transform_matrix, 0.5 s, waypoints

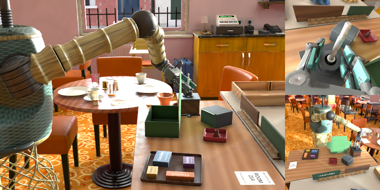R 895 -26 934, 40 -73 -55, -88 -48 -1, 46. Base. Camera 18 -1481 1408, 37 88 -29, 92 -39 -2
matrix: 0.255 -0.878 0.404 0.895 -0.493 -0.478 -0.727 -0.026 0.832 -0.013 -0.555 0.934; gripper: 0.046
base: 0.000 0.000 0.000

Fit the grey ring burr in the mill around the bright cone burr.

matrix: 0.255 -0.878 0.405 0.895 -0.493 -0.478 -0.727 -0.026 0.832 -0.014 -0.555 0.930; gripper: 0.038
